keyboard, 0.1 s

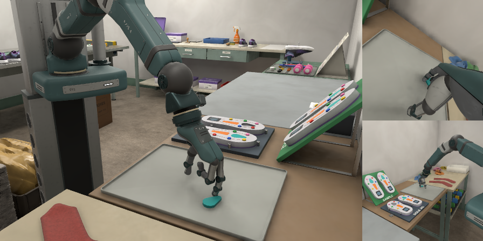R 48 360 599, -13 98 14, 65 19 -74, 49, tips 15 3 124, 16 91 125, 6 43 74. Camera 388, 0 34 94, 100 0 0

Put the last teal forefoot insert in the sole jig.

> d6 s6
